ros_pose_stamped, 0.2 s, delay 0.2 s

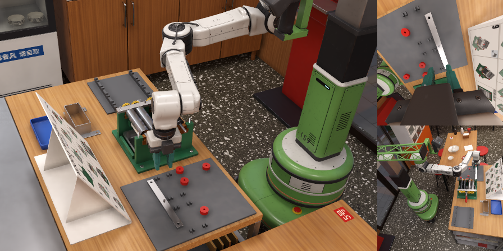R 879 265 971, -1 0 -100, 99 -14 -1, 30. Base. Camera 1356 1221 1953, -40 -68 -61, -89 46 6
pose: {position: {x: 0.8792, y: 0.2647, z: 0.9708}, orientation: {x: -0.755, y: -0.656, z: 0.004, w: 0.002}}
gripper: {position: 0.0304}
base: {forward: 0.0000, left: 0.0000, turn_left: 0.000}

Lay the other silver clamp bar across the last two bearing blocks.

pose: {position: {x: 0.8893, y: 0.3017, z: 0.9114}, orientation: {x: -0.703, y: -0.711, z: 0.000, w: 0.002}}
base: {forward: 0.0001, left: 0.0002, turn_left: 0.000}
